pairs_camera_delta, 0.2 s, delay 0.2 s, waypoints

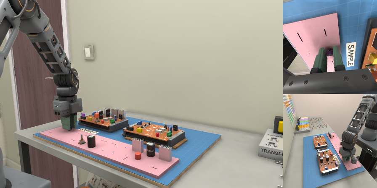R -281 123 869, 1 99 16, 60 -14 79, 18. Base. Camera 306, -1 -99 -17

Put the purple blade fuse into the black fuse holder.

position x=+0 y=-15 z=-2 rotation rx=+0.2 ry=-0.2 rz=-0.2 grip=-18 | base forward=+1 left=+0 turn_left=-0.1
